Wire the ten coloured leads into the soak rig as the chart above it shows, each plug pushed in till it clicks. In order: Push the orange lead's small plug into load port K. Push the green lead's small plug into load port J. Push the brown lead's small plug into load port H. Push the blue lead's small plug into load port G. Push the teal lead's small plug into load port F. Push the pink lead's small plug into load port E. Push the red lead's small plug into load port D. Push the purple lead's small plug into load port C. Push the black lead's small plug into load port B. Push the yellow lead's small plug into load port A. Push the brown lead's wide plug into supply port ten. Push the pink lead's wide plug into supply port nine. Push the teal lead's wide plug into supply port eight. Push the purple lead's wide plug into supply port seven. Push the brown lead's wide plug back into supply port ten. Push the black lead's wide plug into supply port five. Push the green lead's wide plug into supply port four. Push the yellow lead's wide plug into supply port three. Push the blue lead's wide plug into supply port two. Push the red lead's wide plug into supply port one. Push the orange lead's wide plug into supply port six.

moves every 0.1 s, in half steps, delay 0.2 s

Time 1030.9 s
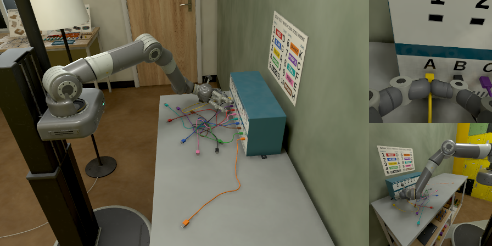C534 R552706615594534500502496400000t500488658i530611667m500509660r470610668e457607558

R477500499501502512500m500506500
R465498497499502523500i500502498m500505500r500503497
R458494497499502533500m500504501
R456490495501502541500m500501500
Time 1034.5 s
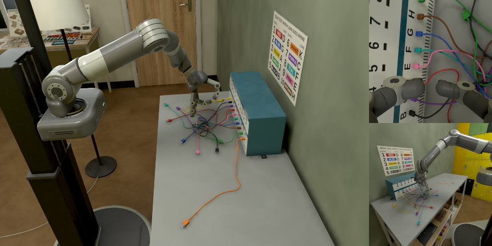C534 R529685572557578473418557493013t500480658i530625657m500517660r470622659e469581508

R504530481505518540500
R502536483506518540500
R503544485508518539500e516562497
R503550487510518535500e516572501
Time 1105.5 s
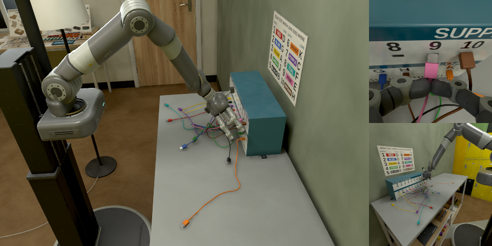C534 R552691530566575489492493401000t500488659i530610668m500508662r470609668e459561501

R501490494500494480500
R501490496500494480500e508510470
R503490495502494479500
R505490495502494479500
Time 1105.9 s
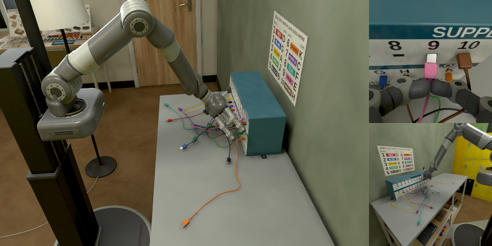C534 R552690530573568491494494400000t500488659i530610668m500508662r470609668e459561498

R505488497502494479500
R507488496502494479500
R509486496502494479500
R509486496502494479500
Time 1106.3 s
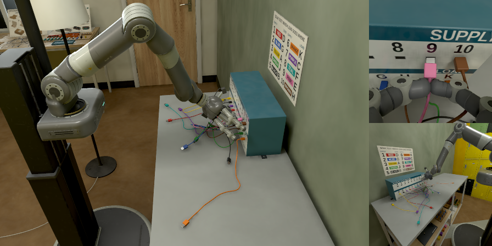C534 R552688529582557495497496400000t500488659i530610668m500508662r470610668e461564493

R509490496
hold
R506498499500500498500
hold
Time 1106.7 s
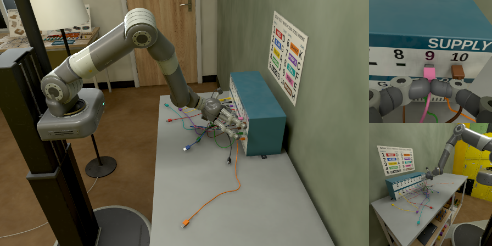C534 R552685529589546499501497400000t500488659i530610668m500508661r470610668e463567490

hold
hold
hold
hold
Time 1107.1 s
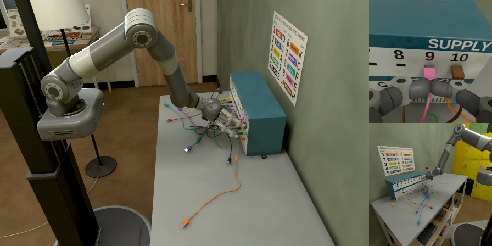C534 R552685529589546499501497400000t500488659i530610668m500508661r470610668e463568489

hold
hold
hold
hold
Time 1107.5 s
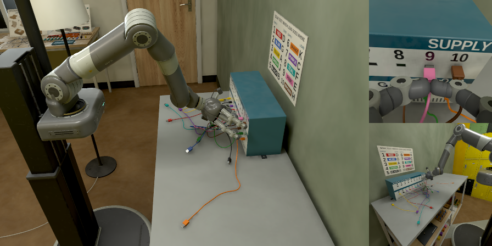C534 R553685529589546499501497400000t500488659i530610668m500508661r470610668e463568489

hold
hold
hold
hold
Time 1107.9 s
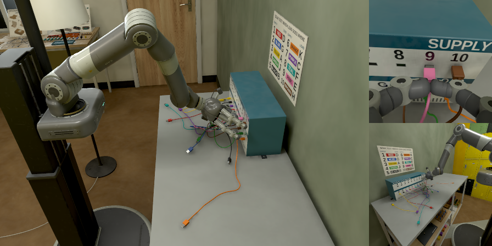C534 R553685529589546499501497400000t500488659i530610668m500508661r470610668e463568489

hold
hold
hold
hold
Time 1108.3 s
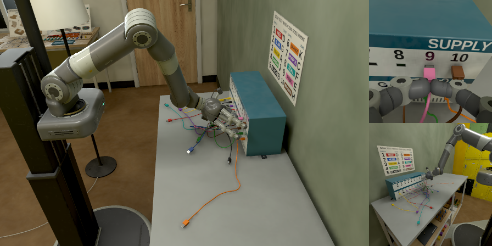C534 R553685529589546499501497400000t500488659i530610668m500508661r470610668e463568489

R508500500
R512500499
R514498499
R516498499
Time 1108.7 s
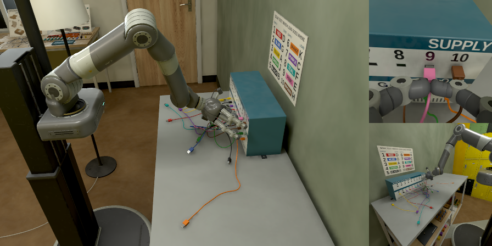C534 R553685529589546499501497400000t500488658i530610668m500508661r470610668e463568490

R518498498
R520500500
R522500499
R522498499
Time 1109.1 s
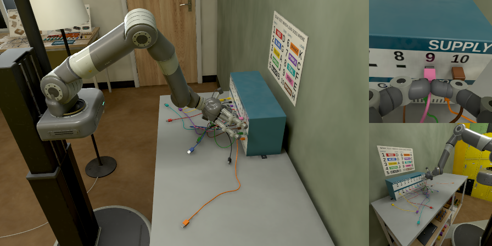C534 R553685529589546499501497400000t500488658i530610668m500509660r470610668e463568490

R524500499
R520502498
R520500498
hold
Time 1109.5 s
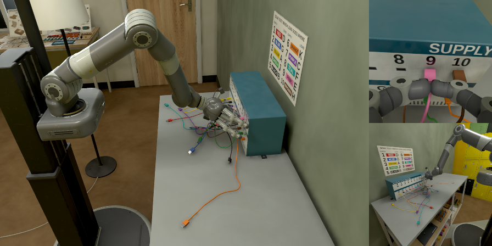C534 R554685529589546499501497400000t500488657i530610668m500509660r470610668e463568490

hold
hold
hold
hold
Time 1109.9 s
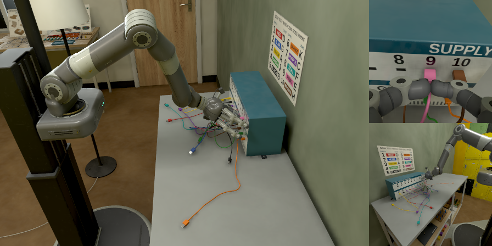C534 R554685529589546499501497400000t500488657i530610668m500509660r470610668e463568490

hold
hold
hold
hold
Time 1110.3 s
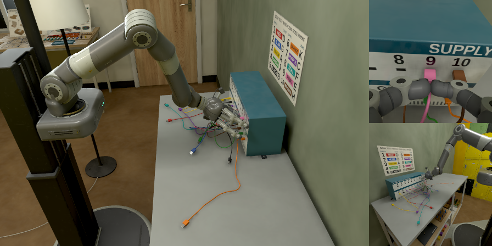C534 R554685529589546499501497400000t500488657i530610668m500509660r470610668e463568490

R514500497
R510502498i500501500r500501499
R503502497t500501500i500504497m500497499r500505497
R500502498t500496500i500510493m500503500r500511493
R498502498t500494500i500513490m500508500r500512491
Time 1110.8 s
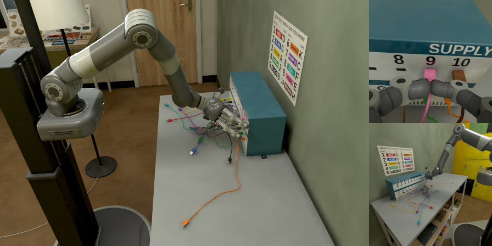C534 R554685529589546499501497400000t500488658i530610668m500509660r470610668e463568490

R491502498500500502500t500493500m500509500r500510492
R477500499500500510500t500494500m500509500
R465498497500502520500t500497500i500502498m500507501
R458494497499502531500t500499500m500505501
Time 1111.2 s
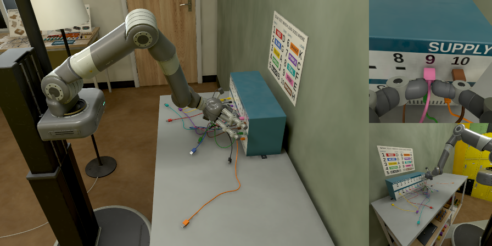C534 R554685529589546499501497400006t500483658i530623659m500513659r470622659e463568490

R461492498499500535500m500500501
R465488501500500537500m500498500
R473486500500500537500t500501500
R482480502500500529500
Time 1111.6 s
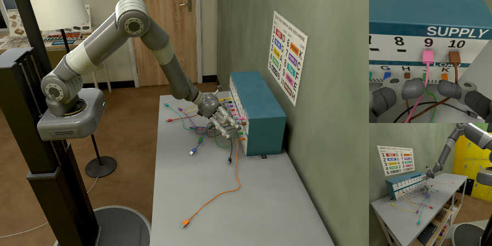C534 R545685528578563498500496400015t500480658i530624657m500519660r470625657e456557492

R490478502500498518500
R491478498499498515500e470472539
R491480498499498513500
R492478502499498513500
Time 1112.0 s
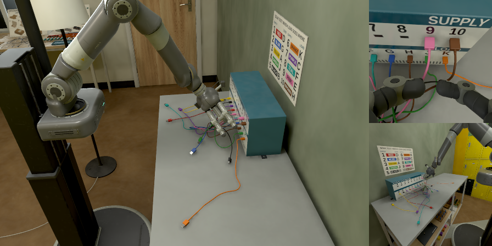C534 R540681528563577498502497400013t500481658i530624657m500517660r470625657e447548499

R494478499499496513500
R490474508501490512500e485486479
R481472514499486513500e489488447
R475470518499482513500
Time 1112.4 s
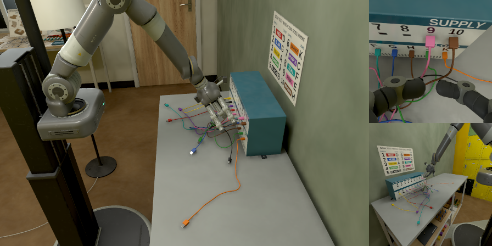C534 R539676528556583499504496400013t500481658i530624657m500517660r470625657e442543506

R468482533499474513500
R460498550498468511500
R455512557498464509500
R454520561499464506500
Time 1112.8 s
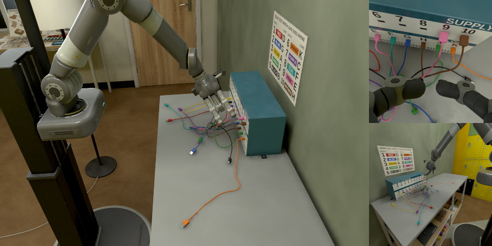C534 R533671533548587506519496402012t500481657i530624657m500517660r470625657e439541494

R456524561499464504500
R456526561499462504500
R456526561499464504500
R457526558499464504500
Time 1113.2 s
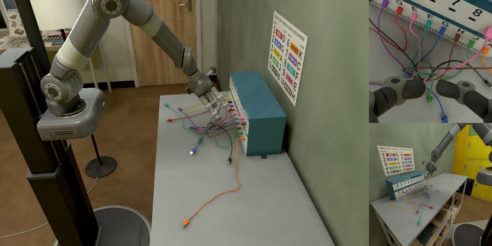C534 R523674547541590516545496411012t500481657i530624657m500517660r470625657e441543490

R458524560499464504500
R459524558499464504500
R459524558499464504500
R461522557499464504500
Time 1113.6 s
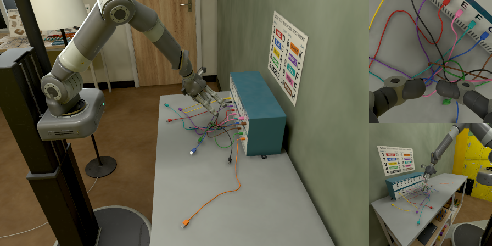C534 R513680561532591525568496427012t500481657i530624657m500517660r470625657e447548488

R461522556497464503500e533538499
R461524556497464503500e532538507
R459522558497464503500
R461522557497464503500
